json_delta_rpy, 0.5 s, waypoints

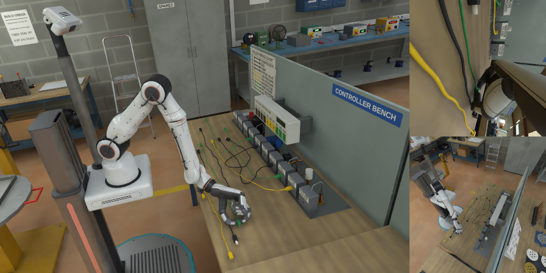R 522 -332 7, 1 -79 -62, 100 1 1, 0, tips 24 51 154, 27 80 157, 9 62 91, -14 58 82, -31 59 74. Base. Camera 278 -1170 912, 15 87 -47, 97 -22 -11

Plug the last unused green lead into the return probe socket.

{"arm": {"position": {"x": 5.6, "y": 3.6, "z": 27.5}, "rotation": {"roll": 0.1, "pitch": -0.9, "yaw": 2.4}, "thumb": {"thumb_x": 0.7, "thumb_y": 10.2, "thumb_z": -4.6}, "index": {"index_x": 1.8, "index_y": -12.3, "index_z": -6.8}, "middle": {"middle_x": 0.0, "middle_y": 2.5, "middle_z": -3.1}, "ring": {"ring_x": 0.0, "ring_y": 2.4, "ring_z": -2.8}, "little": {"little_x": -0.4, "little_y": 1.3, "little_z": -2.7}}}
